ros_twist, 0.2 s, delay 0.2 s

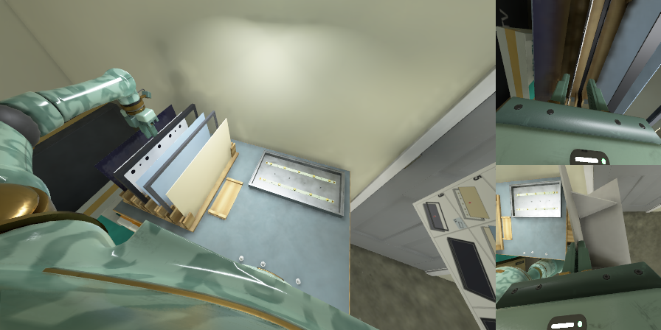R 323 -463 457, 39 19 -90, 26 -96 -9, 3. L 418 581 229, 0 -3 -100, 1 -100 3, 34. Base. Head 22 51. Camera 87 28 679, 58 24 -78, 37 -93 0

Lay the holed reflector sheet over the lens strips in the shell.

right_twist: {linear: {x: 0.000, y: 0.000, z: 0.000}, angular: {x: 0.00, y: 0.00, z: 0.00}}
right_gripper: {position: 0.000}
left_twist: {linear: {x: -0.002, y: -0.001, z: -0.025}, angular: {x: 0.00, y: 0.00, z: 0.00}}
left_gripper: {position: 0.034}
cmd_vel: {linear: {x: 0.000, y: 0.000}, angular: {z: 0.00}}
head: {pan: 0.00, tilt: 0.00}
